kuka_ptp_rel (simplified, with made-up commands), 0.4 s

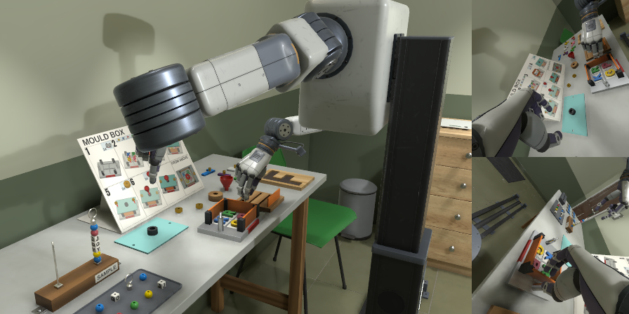R joints 9 47 -52 122 42 -47 -35, 352 -97 83, 27 0 -96, 10 99 3, 16, tips 15 31 125, 24 63 126, 6 62 125, -10 40 62, -22 40 55. L joints 45 76 -66 126 68 -36 -11, 445 225 232, 19 -1 -98, -51 85 -11, 27, tips 16 -18 124, 15 -76 126, 6 -43 74, -9 -40 66, -21 -39 60. Torso joints 859. Base. Camera -198 970 574, 46 -83 -30, -87 -49 1

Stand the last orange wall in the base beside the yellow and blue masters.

R: PTP_REL {A1 -13.56, A2 -6.41, A3 10.07, A4 6.70, A5 -25.79, A6 -12.72, A7 26.30}
R: GRIP(16.1)
R: SET_ring({ring_x 0.0, ring_y -0.4, ring_z 1.2})
R: SET_little({little_x 0.9, little_y -0.4, little_z 1.2})
L: PTP_REL {A1 -0.01, A2 -0.14, A3 -0.04, A4 -0.25, A5 0.13, A6 0.03, A7 -0.20}
